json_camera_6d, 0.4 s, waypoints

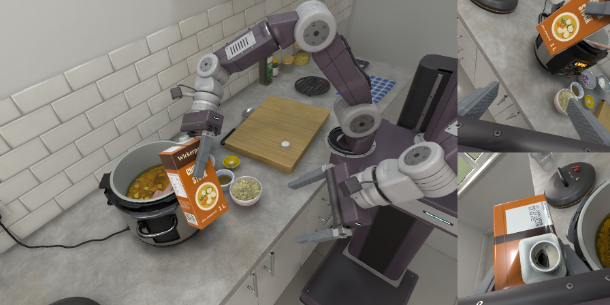R -92 45 683, -21 97 -16, -64 -1 77, 61. L 152 128 623, -60 39 70, 0 -87 49, 110. Camera 807, -10 -73 -68
{"right": {"position": [-0.092, 0.045, 0.683], "rotation": [-0.739, -0.261, -0.621, -0.641, -0.009, 0.767], "gripper": 0.061}, "left": {"position": [0.152, 0.128, 0.623], "rotation": [-0.801, -0.295, -0.521, 0.005, -0.873, 0.487], "gripper": 0.110}}

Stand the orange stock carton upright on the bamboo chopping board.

{"right": {"position": [-0.059, 0.045, 0.691], "rotation": [-0.558, -0.119, -0.821, -0.813, -0.117, 0.570], "gripper": 0.051}, "left": {"position": [0.112, 0.106, 0.653], "rotation": [-0.671, -0.535, -0.513, 0.236, -0.811, 0.535], "gripper": 0.110}}
